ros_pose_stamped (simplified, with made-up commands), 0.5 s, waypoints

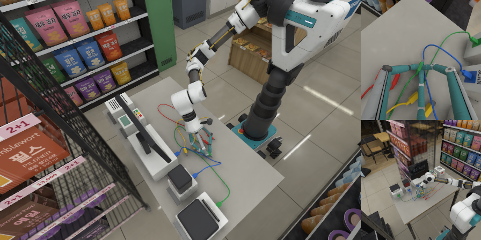R 551 73 22, -6 57 -82, 99 10 0, 3, tips 0 -12 198, 5 3 196, -4 4 196. Base. Camera 831 340 801, -30 -52 -80, -82 56 -6
pose: {position: {x: 0.5509, y: 0.0728, z: 0.0217}, orientation: {x: -0.639, y: -0.707, z: -0.202, w: 0.225}}
gripper: {position: 0.0030}
thumb: {thumb_x: 0.0000, thumb_y: -0.0124, thumb_z: 0.1977}
index: {index_x: 0.0048, index_y: 0.0035, index_z: 0.1963}
middle: {middle_x: -0.0040, middle_y: 0.0037, middle_z: 0.1959}
base: {forward: 0.0000, left: 0.0000, turn_left: 0.000}

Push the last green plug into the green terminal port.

pose: {position: {x: 0.5635, y: 0.0414, z: 0.0578}, orientation: {x: -0.784, y: -0.496, z: -0.265, w: 0.264}}
gripper: {position: 0.0255}
thumb: {thumb_x: 0.0000, thumb_y: 0.0133, thumb_z: 0.1874}
index: {index_x: -0.0157, index_y: -0.0170, index_z: 0.1834}
middle: {middle_x: 0.0146, middle_y: -0.0141, middle_z: 0.1850}
base: {forward: 0.0001, left: -0.0001, turn_left: 0.000}
